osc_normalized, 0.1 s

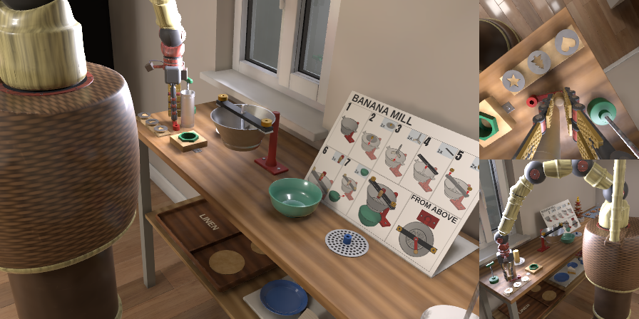R 584 333 38, 1 0 -100, 65 76 1, 20. Base. Camera -289 -886 665, 62 62 -48, 73 -69 5

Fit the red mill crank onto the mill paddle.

[0.001, 0.001, 0.055, 0.000, 0.000, 0.000, 0.99, 0.000, 0.000, 0.000]
